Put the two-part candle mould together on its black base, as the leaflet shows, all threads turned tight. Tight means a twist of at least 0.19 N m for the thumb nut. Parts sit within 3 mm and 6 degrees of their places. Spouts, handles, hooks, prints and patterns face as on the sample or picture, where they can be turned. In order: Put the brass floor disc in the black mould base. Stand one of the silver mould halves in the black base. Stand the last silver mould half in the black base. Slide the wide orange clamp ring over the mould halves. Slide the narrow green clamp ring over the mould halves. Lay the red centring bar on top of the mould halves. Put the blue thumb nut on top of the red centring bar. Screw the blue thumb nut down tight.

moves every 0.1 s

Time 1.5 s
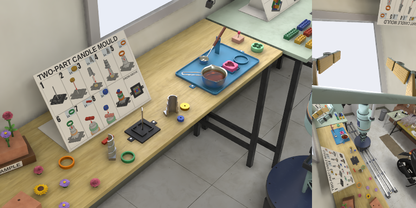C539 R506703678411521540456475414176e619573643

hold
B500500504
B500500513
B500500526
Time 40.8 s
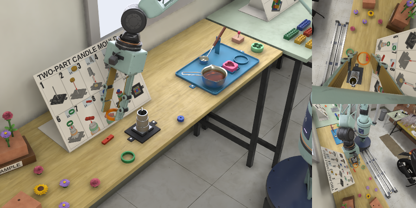C539 R466773575476594475424498565054e585632615

R544484528
R545492528500499497500
R543503528
R533519522501499497500
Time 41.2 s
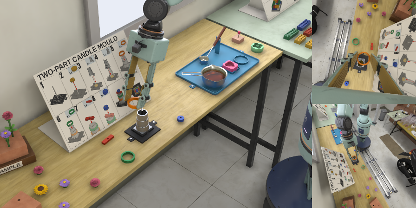C539 R487770589477594474424499564054e599620623

R522530514501499497500
R510530506
R504521502
R500509501
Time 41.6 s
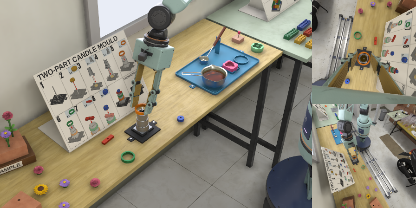C539 R491780591479594474423500564054e596622624

R500504500
R500500500
R500500500
hold
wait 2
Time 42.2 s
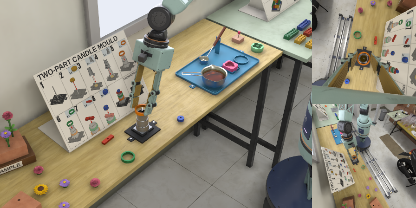C539 R491781592479594475423500564054e596622624

R500506500
R500512500
R500515500
R500513500
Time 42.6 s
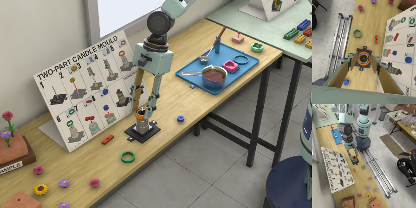C539 R491785592479595475423500564054e594624623

R500510500
R500509500500501500500
R500506500500508500500
R500504500500515500500
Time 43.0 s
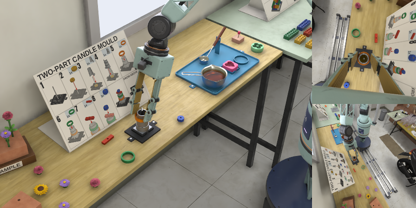C539 R491789592478594476428501570054e592625623

R500502500501518500500
R500503500501519500500
R500504500500520500500
R500504500500520500500
